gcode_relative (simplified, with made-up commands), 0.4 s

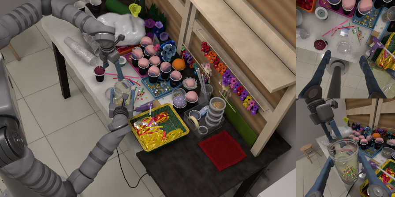R 547 38 946, 37 87 -31, 92 -39 0, 77. L 555 189 932, 14 -1 -99, 35 -94 6, 102. Camera 182 -908 2234, 28 54 -79, 92 -38 7

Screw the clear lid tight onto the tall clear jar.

T1 G91 G1 X0.0 Y-0.1 Z0.0 A0.0 B0.0 C0.0 S67.7
T2 G91 G1 X-0.9 Y-0.1 Z-77.1 A-0.2 B5.3 C13.5 S102.0
